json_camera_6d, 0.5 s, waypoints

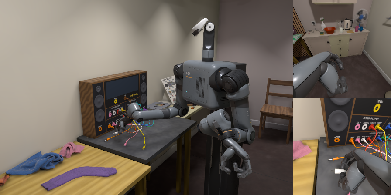R -198 249 1605, -33 94 -9, -37 -4 93, 1, tips 16 33 108, 25 55 109, 6 45 63, -13 42 57. L 315 286 852, -34 92 -20, -88 -23 42, 11, tips 18 -27 108, 26 -65 109, 6 -44 75, -13 -40 67. Base. Camera 702, -1 -97 -25
{"right": {"position": [-0.198, 0.249, 1.605], "rotation": [-0.867, -0.342, -0.363, -0.372, -0.041, 0.927], "gripper": 0.001, "thumb": [0.016, 0.033, 0.108], "index": [0.025, 0.055, 0.109], "middle": [0.006, 0.045, 0.063], "ring": [-0.013, 0.042, 0.057]}, "left": {"position": [0.315, 0.286, 0.852], "rotation": [-0.338, -0.321, -0.885, -0.878, -0.232, 0.420], "gripper": 0.011, "thumb": [0.018, -0.027, 0.108], "index": [0.026, -0.065, 0.109], "middle": [0.006, -0.044, 0.075], "ring": [-0.013, -0.040, 0.067]}, "base": [0.000, 0.000, 0.000]}

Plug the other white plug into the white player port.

{"right": {"position": [-0.132, 0.171, 1.656], "rotation": [-0.877, -0.441, 0.190, 0.148, 0.127, 0.981], "gripper": 0.000, "thumb": [0.019, 0.045, 0.103], "index": [0.024, 0.044, 0.103], "middle": [0.006, 0.045, 0.063], "ring": [-0.013, 0.042, 0.057]}, "left": {"position": [0.315, 0.286, 0.852], "rotation": [-0.338, -0.321, -0.885, -0.877, -0.233, 0.420], "gripper": 0.010, "thumb": [0.018, -0.028, 0.108], "index": [0.026, -0.065, 0.109], "middle": [0.006, -0.044, 0.075], "ring": [-0.013, -0.040, 0.067]}, "base": [0.000, 0.000, 0.000]}
